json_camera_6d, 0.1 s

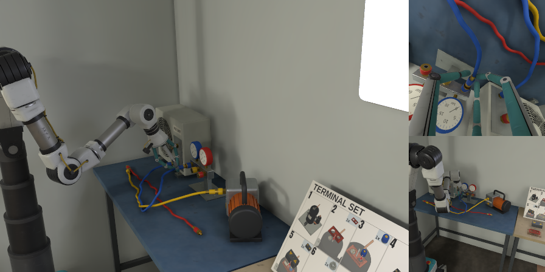R -126 134 1860, 39 76 52, -48 -32 82, 17, tips 0 -24 199, 3 1 200, -15 9 200. Base. Camera 815, -4 -95 -31
{"arm": {"position": [-0.126, 0.134, 1.860], "rotation": [-0.786, 0.571, -0.238, -0.479, -0.317, 0.818], "gripper": 0.017, "thumb": [0.000, -0.024, 0.199], "index": [0.003, 0.001, 0.200], "middle": [-0.015, 0.009, 0.200]}, "base": [0.000, 0.000, 0.000]}

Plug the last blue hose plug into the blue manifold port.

{"arm": {"position": [-0.126, 0.135, 1.858], "rotation": [-0.788, 0.560, -0.254, -0.489, -0.319, 0.812], "gripper": 0.015, "thumb": [0.000, -0.021, 0.199], "index": [0.002, 0.001, 0.200], "middle": [-0.015, 0.009, 0.200]}, "base": [0.000, 0.000, 0.000]}
